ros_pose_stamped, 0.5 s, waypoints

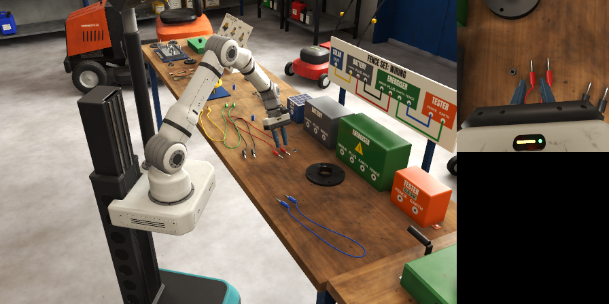R 389 435 885, 29 -30 -91, -72 -70 1, 28. Base. Camera 608 -1095 1801, -24 82 -53, 96 26 -5
pose: {position: {x: 0.3885, y: 0.4352, z: 0.8848}, orientation: {x: 0.900, y: -0.378, z: 0.197, w: 0.086}}
gripper: {position: 0.0282}
base: {forward: 0.0000, left: 0.0000, turn_left: 0.000}

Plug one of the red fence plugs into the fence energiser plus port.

pose: {position: {x: 0.3952, y: 0.4281, z: 0.8648}, orientation: {x: 0.900, y: -0.380, z: 0.197, w: 0.086}}
base: {forward: 0.0002, left: 0.0000, turn_left: 0.000}
